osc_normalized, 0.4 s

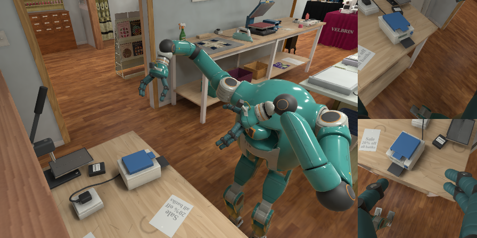R 413 -427 1165, 62 17 -76, 28 -96 2, 87, tips 0 -55 146, 12 50 147, -12 50 147. L 387 -69 1154, 29 -78 -56, -84 -48 24, 126, tips 0 97 131, 12 -96 133, -12 -96 133. Camera 1009 296 1648, -61 -57 -55, -68 73 0

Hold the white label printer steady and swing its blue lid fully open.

[0.251, 0.034, -0.283, 0.034, -0.044, 0.139, -0.35, 0.000, 0.019, 0.000, 0.000, 0.004, 0.001, 0.000, 0.004, 0.001, 0.194, -0.438, -0.318, 0.224, -0.031, 0.344, -1.00, 0.000, 0.000, 0.000, 0.000, 0.000, 0.000, 0.000, 0.000, 0.000]
